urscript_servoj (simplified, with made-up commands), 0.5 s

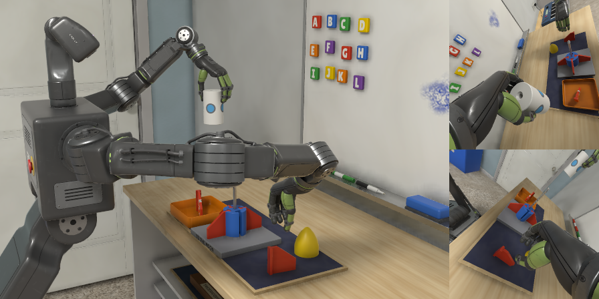R joints 103 61 -113 82 -40 70 97, 470 -292 141, -1 7 -100, -2 100 7, 29, tips 15 25 125, 21 68 125, 4 69 125, -12 69 121, -27 71 110. L joints 93 43 -49 74 94 -97 -20, 537 243 370, 0 0 -100, -58 82 0, 59, tips 16 -11 124, 21 -85 125, 4 -83 125, -13 -79 121, -28 -81 109. Torso joints 425. Base. Camera -184 -1321 643, 42 87 -25, 90 -44 -1
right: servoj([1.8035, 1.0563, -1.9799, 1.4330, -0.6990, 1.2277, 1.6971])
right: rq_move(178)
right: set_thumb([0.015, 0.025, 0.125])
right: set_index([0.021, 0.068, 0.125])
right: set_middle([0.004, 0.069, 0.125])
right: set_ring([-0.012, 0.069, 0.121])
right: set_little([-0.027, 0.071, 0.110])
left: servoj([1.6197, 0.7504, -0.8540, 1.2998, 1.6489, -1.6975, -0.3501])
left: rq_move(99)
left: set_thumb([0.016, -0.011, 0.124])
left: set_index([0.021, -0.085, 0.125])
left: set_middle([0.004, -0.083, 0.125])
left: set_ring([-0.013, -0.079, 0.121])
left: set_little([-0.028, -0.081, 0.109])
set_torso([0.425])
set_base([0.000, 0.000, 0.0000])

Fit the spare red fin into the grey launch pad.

right: servoj([1.7375, 1.0692, -1.9866, 1.4321, -0.7082, 1.1428, 1.6767])
right: set_index([0.021, 0.069, 0.125])
right: set_little([-0.028, 0.071, 0.109])
left: servoj([1.6206, 0.7502, -0.8542, 1.3003, 1.6489, -1.6981, -0.3492])
left: rq_move(139)
left: set_thumb([0.015, -0.025, 0.123])
left: set_index([0.020, -0.077, 0.126])
left: set_middle([0.005, -0.078, 0.124])
set_base([0.000, 0.000, 0.0002])
